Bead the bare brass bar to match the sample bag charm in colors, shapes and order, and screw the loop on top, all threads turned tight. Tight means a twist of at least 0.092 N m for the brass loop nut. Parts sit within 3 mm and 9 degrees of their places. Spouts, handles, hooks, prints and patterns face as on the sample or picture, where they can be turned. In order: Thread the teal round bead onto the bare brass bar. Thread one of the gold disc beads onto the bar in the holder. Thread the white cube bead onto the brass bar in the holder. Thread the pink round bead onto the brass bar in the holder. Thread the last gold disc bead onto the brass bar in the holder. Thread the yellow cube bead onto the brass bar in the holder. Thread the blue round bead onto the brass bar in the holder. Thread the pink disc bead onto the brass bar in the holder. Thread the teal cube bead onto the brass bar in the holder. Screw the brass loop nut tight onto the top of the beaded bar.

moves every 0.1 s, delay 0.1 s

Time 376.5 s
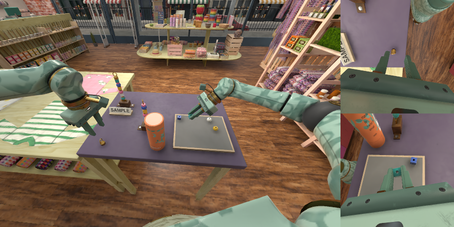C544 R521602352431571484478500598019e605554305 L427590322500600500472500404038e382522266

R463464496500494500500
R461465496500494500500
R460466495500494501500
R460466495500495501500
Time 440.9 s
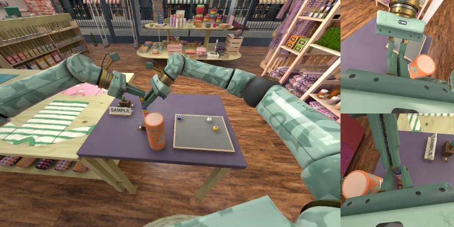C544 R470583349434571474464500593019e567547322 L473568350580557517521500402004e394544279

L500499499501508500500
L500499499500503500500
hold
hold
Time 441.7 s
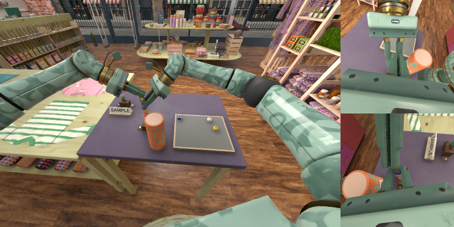C544 R471583349434571474464500593019e567547322 L473568350582557501501500400004e400542284

L500500498500516500500
L500499498500514500500
L500499499501509500500
hold
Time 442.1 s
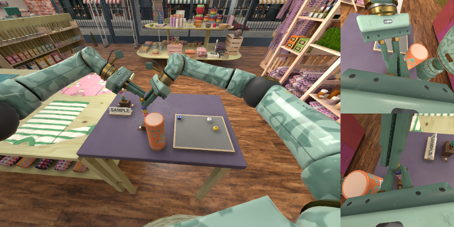C544 R470583349434571474464500593019e567547322 L473568349580557482479500402004e410540289

hold
hold
L500498500
L500497500
hold
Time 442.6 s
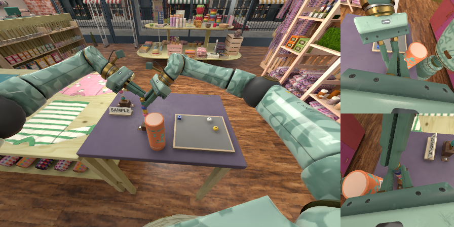C544 R471582349434570474464500593019e566547322 L473568349580558482477500403004e410540289

hold
L499499499
L499501499
L499502499500502500500
L499501499500505500500
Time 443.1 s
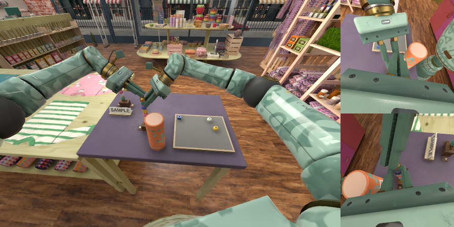C544 R470583349434571474464500593019e566547322 L473568349580557481476501403004e411540289

L500501500500506500500
L500501500500505500500
hold
hold
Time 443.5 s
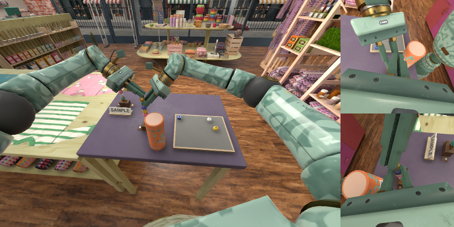C544 R470583349434570474464500593019e566547322 L473568349578557476470500405004e415539291

L500501500500500500500
hold
L500501500500500500516
hold
hold
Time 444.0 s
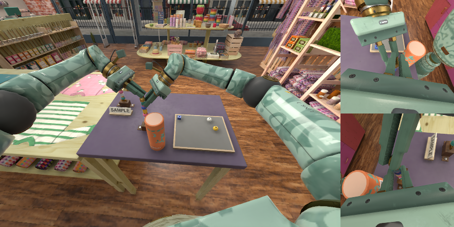C544 R471583349434570474464500593019e567547322 L473568349578557476470500405020e416539291

hold
L500499499500499500500
L500500500500492500500
L500500501500484501500
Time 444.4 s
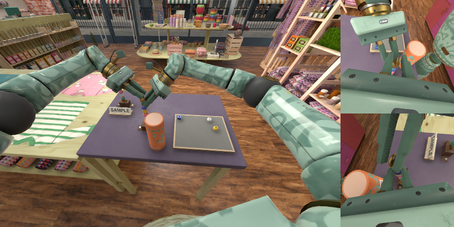C544 R470583349434570474464500593019e566547322 L473568349579558479474500403020e412539290

L500500502500475500500
L500499502500469500500
L500499503500465500500
L499499503500463500500
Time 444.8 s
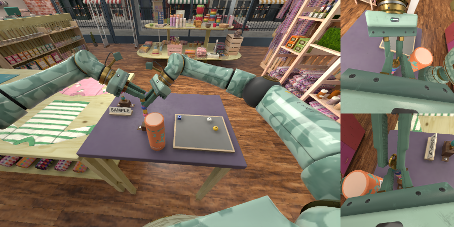C544 R471583349434570474464500593019e567547322 L473569350580559513516501401020e395544280

L499499503500464499500e472490478
L499498502500467499500
L500498501500474499500
L500498501500481499480
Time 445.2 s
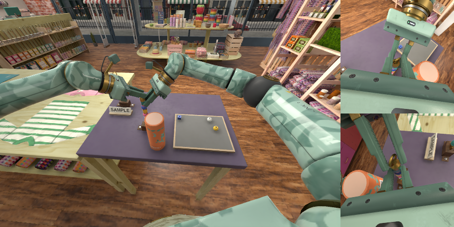C544 R471582349434570474464500593019e567547322 L472568351566558548558501419020e386537272

L500500500499489499500
hold
hold
L500500499500501500500
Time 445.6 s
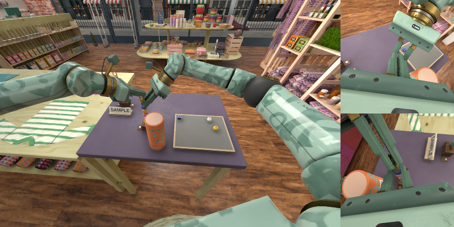C544 R470582349434571474464500593019e567547322 L472568352561557554566500425004e385535272

L500501499500505500500
L500501499499511500500
L500501499499516500500
L500501498500519500500
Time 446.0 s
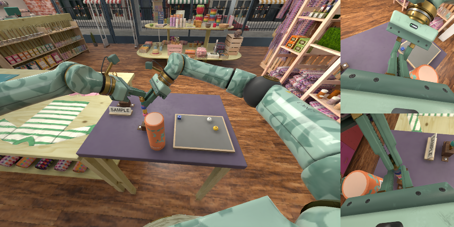C544 R470582349434571474464500593019e567547322 L473568351568557545555500416004e386538273

L501501498500520500500
L501501498500520500500
L500500498500519500500
L500500499500516500500
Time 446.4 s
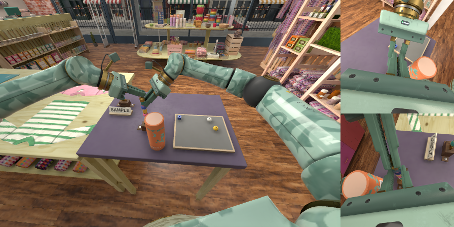C544 R470582349434571474464500593019e567547322 L473568350578558524529501404004e390542276

L500500499500509500500
hold
L500500499500501500500
hold
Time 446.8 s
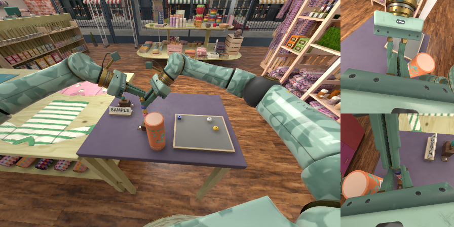C544 R470582349434571474464500593019e567547322 L473568350580558518521501402004e392542278

hold
L500500499500505499500
L500500499500511499500
L500500499500515500500
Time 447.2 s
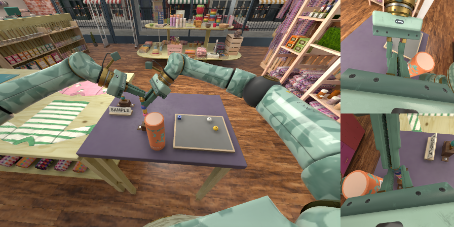C544 R470582349434571474464500593019e567547322 L473568350581557511514501401004e394542280

L500500499500518500500
L500500498500519500500
L499500498500519500500
L499500498500517500500
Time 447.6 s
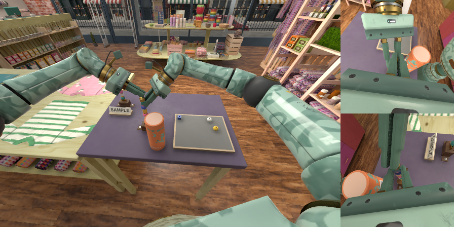C544 R470582349434571474464500593019e567547322 L473568349581558489487500401004e405540286

L499500499500514500500
hold
hold
hold
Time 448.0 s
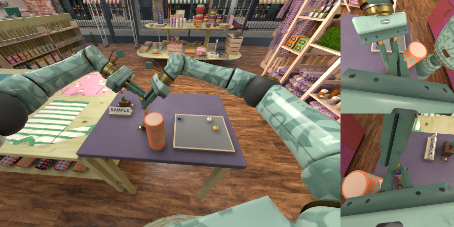C544 R470582349434570474464500593019e566547322 L473568349579558479475500403004e412538290

L499500500500500500516
hold
hold
L501499499
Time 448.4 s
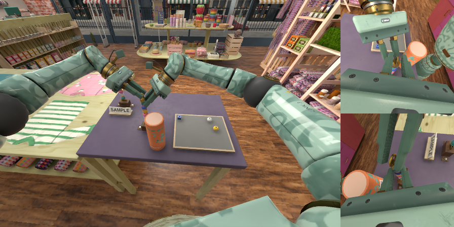C544 R471582349434570474464500593019e567547322 L473568349579558479475500403020e412538290

L501499499500499500500
L500500500500493500500
L500500501500485500500
L500500502500476500500
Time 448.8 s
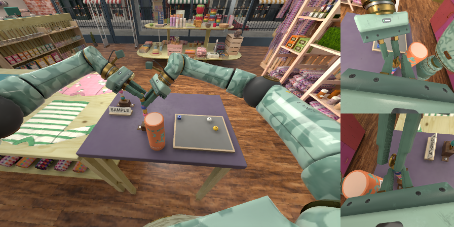C544 R471582349434570474464500593019e567547322 L473568349581558487485500401020e406540287

L500500502500470500500
L500499502500467500500
L499499503500465500500
L499498503500466500500e475486479
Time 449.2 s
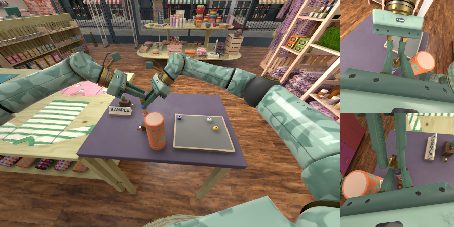C544 R471582349434570474464500593019e567547322 L473568351577559525531500405020e390542276

L499498502501469499500
L500498501501475499500
L500499501500481499480
L500499501499490499500
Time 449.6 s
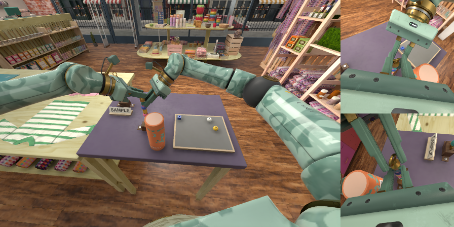C544 R471582349434570474464500593019e567547322 L472568352563557552563501422005e386534272

L500500500499496499500
hold
hold
L500500499500505500500
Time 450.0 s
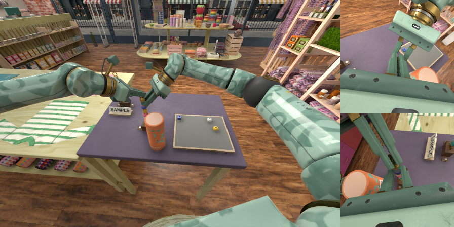C544 R471582349434571474464500593019e567547322 L472568352562557554566500425004e386533272

L500500499500511500500
L501500499499516500500
L501500499500519500500
L501500498500520500500
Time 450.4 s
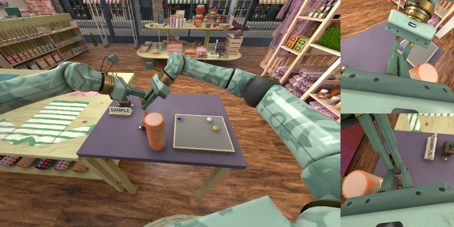C544 R470582349434571474464500593019e567547322 L473568351572558540548500412004e387538273

L501500498500520500500
L501500498500518500500
L501500498501515500500
L501500499501509500500
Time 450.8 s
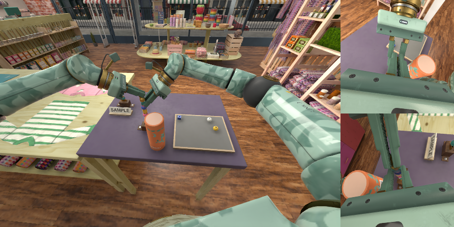C544 R471582349434571474464500593019e567547322 L473568350579558520524500403004e391541277

L500500499
hold
L500500500500500500500
L500500500
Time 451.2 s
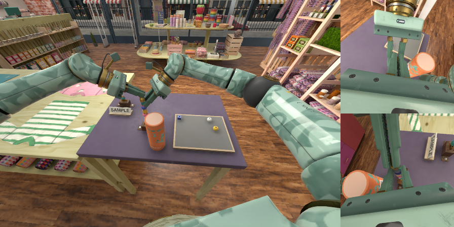C544 R471582349434571474464500593019e567547322 L473568350580557517521500402004e392541278

hold
L500500499500501500500
L500499499500505500500
L500499499500509500500
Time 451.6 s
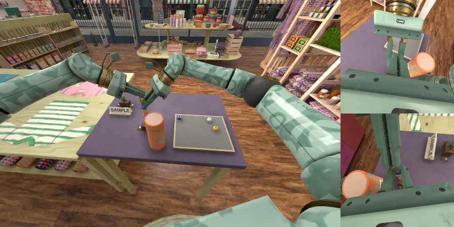C544 R471582349434571474464500593019e567547322 L473568350580557515518500402004e393542279

L500500499500514500500
L500500498500517500500
L500500498500518500500
L500500498500518500500
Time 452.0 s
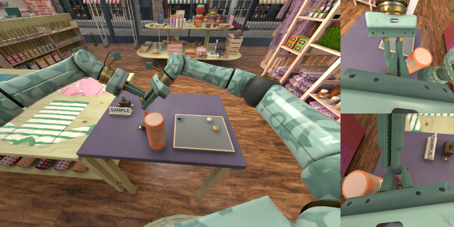C544 R470582349434571474464500593019e567547322 L473568349582557496495500400004e401541284

L500500498500516500500
L500500499501513500500
L500500499501508500500
hold
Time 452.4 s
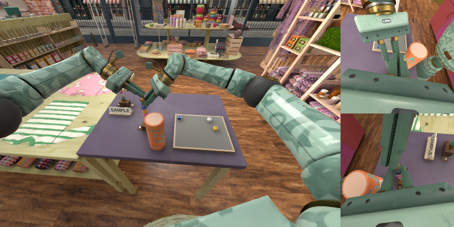C544 R470582349434571474464500593019e566547322 L473568349580557481476500403004e411539289

hold
L500498499500501500500
L500497500500502500500
L500496500500504500500
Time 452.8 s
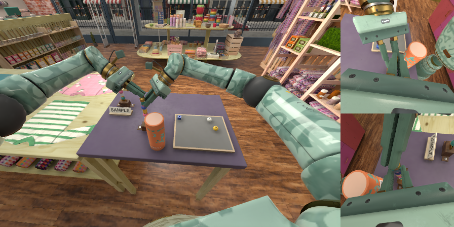C544 R471582349434571474464500593019e567547322 L473568349579557479475500403004e412538290

L500495499500504500500
hold
hold
hold
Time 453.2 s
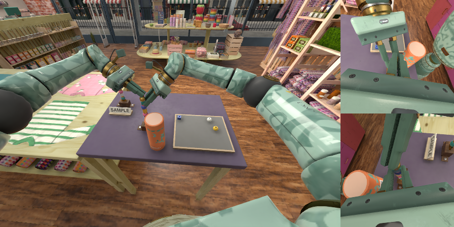C544 R471582349434570474464500593019e567547322 L473568349578558477471500404004e415538290

L499500499
R500502499500500499510 L499502499
R500501499500500500503
R500499499501500500500 L500501499
hold
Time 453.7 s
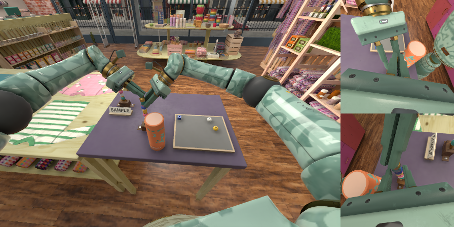C544 R471582349434570474464500593022e567547322 L473568349579557477471500404004e415538290

hold
hold
hold
L500500500500501500516
hold
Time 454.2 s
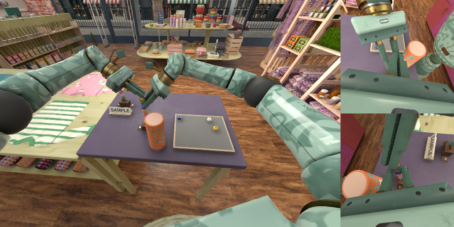C544 R471582349434571475464500593022e567547322 L473568349578557476471500404007e415538291

L501499499500500500500
hold
L500499499500498500500
L500500500500492500500
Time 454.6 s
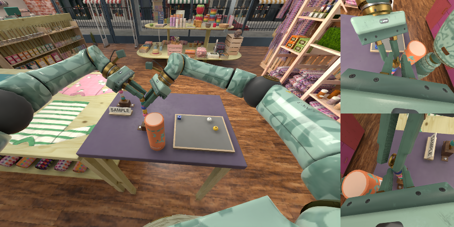C544 R471582349434571475464500593022e567547322 L473568349578558476471500404020e414538290

L500500501500484500500
L500500502500476500500
L500499502500470500500
L499499503500465500500e456501470
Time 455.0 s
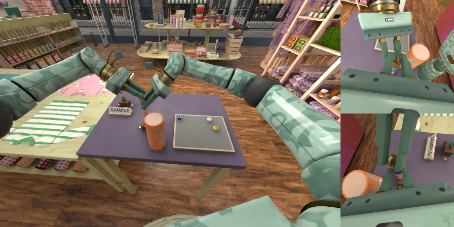C544 R471582349434571475464500593022e567547322 L473569350581558498497500400020e398541282

L499498503500463500500
L499498502500465499500
L499498502500468499500
L499499502500474499500
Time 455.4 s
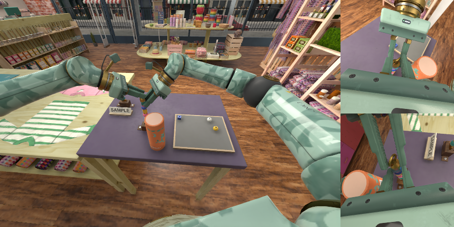C544 R471582349434571475464500593022e567547322 L473569351572558538546500411020e387536273

L500499501500481499480
L500499500500489499500
hold
L500499500499502500500
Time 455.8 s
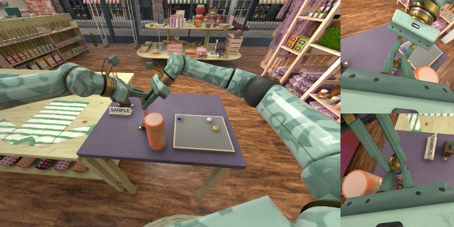C544 R471582349434571475464500593022e567547322 L472568351562557553565501424018e386531272

L500499500499508500500
L500499500500514500500
L500499499500517500500
L500499499501518500500
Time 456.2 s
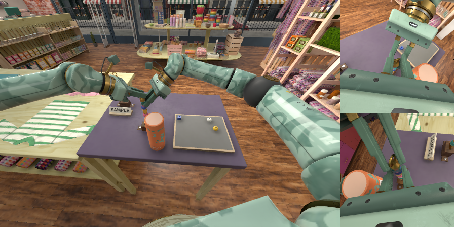C544 R471582349434571475464500593022e567547322 L473568351570558541551500414016e387536274

L500499499501519500500
L500500498501517500500
L501500497501515500500
L501499498500510500500
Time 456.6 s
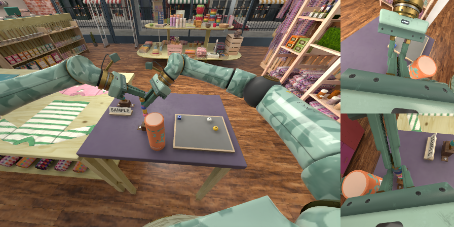C544 R471582349434571475464500593022e567547322 L473568351579558522527500404004e391540277

hold
hold
hold
hold
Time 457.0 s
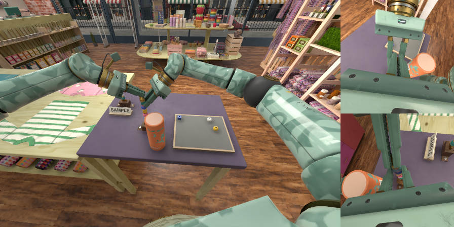C544 R471582349434571475464500593022e567547322 L473568350579558518522500403004e392540278

hold
L501499498
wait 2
R500500499500498500500 L501500498500505499500
R500500499500496500500 L501500497500510499500
R500500500500494500500 L501500497500514500500
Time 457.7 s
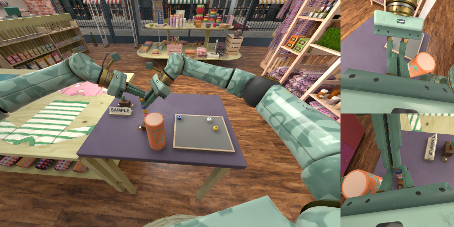C544 R471583349435571473461500592022e566547322 L473568350580558514517501401004e393540279

R500500500500494500500 L501500497499515500500
R500500500500494500500 L501500497499514500500
R500499499500495500500 L500500497500511499500
L500500498500507499500
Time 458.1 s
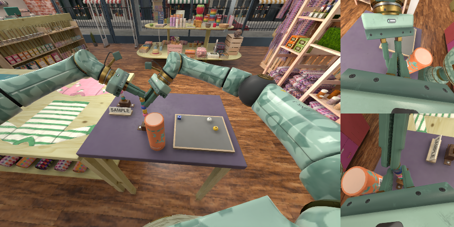C544 R471583349437571467454500589022e562546322 L473568350582558500500500400004e399540283

R500499499500499500500
L501500499
hold
R500499499500500500512
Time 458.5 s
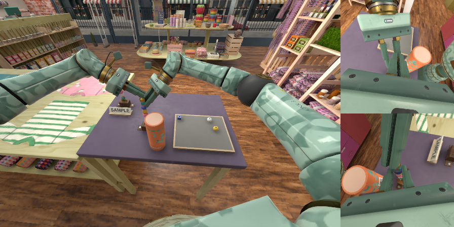C544 R471583349438571466453500588022e562546322 L473568349582558497496500400004e400540284

hold
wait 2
R502499501
R509499504
R517498509
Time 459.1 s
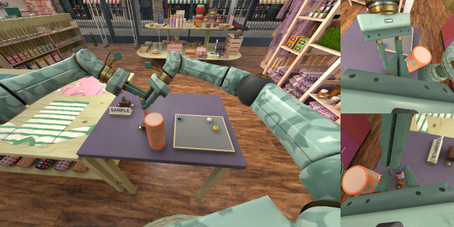C544 R471582349438571466453500588034e563546322 L473568349582558497497500400004e400540284

R528497513
R537495515
R544492511
R547490506
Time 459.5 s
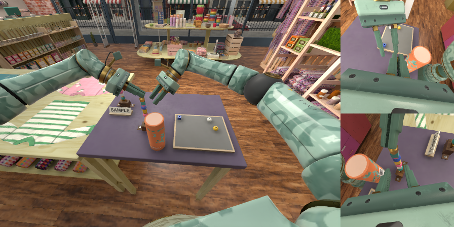C544 R484581355438571467453500588034e571544321 L473568349582557497497500400004e400540284

R548489499 L501500499500501500500
R548487494 L501500499500502500500
R545487491501500500500 L501500499500504500500
R542488491 L500500498500505500500
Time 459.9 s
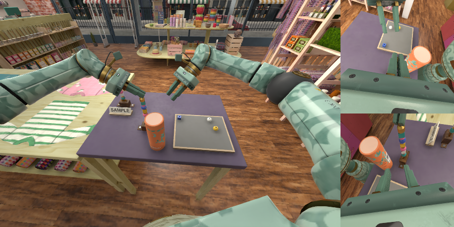C544 R504576355437571467453500588034e588542317 L473568349582558496495500400004e401540284

R534490493 L500500498500505500500
R524493495
R512496497 L500500498499504500500
hold
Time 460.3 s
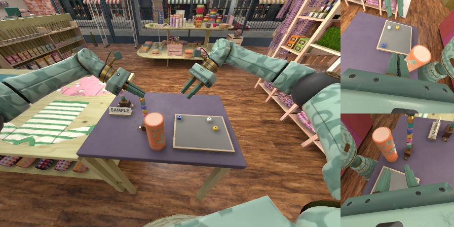C544 R517573352437571468453499588034e596540313 L473568350581558494492501400004e402539285

hold
hold
L501500498500502500530
hold
